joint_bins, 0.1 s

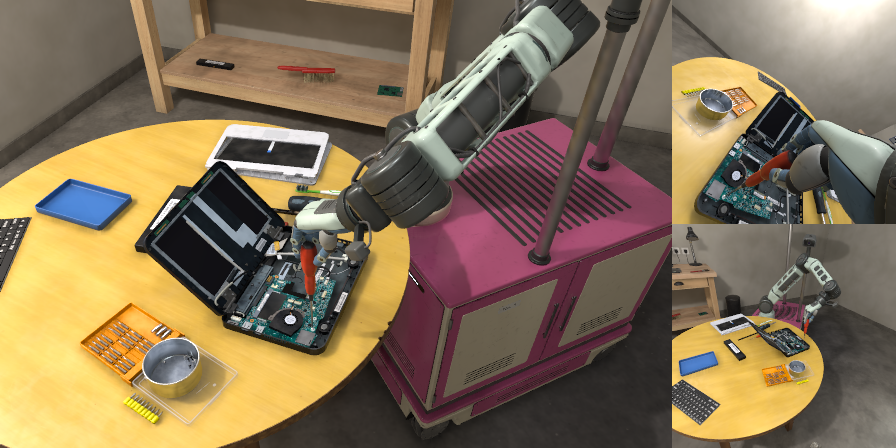R joints 81 -37 110 92 -10 74 89, 697 315 946, 3 -11 -99, 59 -80 11, 6, tips 14 33 104, 16 62 108, 5 42 54, -8 32 49, -18 32 45. Camera 917 862 1523, -32 -68 -66, -91 42 0

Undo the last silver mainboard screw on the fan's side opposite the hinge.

128 128 128 128 128 128 128 0 128 128 128 128 128 128 128 128 128 128 128 128 128 128 128
